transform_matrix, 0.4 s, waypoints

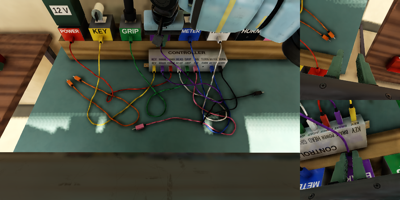R 626 -38 122, 32 0 -95, 0 100 -1, 11. L 441 402 200, 31 -1 -95, 1 100 -1, 27. Base. Head 0 60. Camera 192 0 461, 50 0 -87, 0 -100 0
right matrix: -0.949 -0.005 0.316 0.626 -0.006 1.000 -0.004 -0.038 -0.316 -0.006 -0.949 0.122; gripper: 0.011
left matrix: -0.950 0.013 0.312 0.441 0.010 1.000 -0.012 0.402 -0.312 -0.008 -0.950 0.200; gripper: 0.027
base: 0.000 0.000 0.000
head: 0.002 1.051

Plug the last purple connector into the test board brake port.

right matrix: -0.948 -0.005 0.318 0.639 -0.006 1.000 -0.003 -0.038 -0.318 -0.005 -0.948 0.122; gripper: 0.000
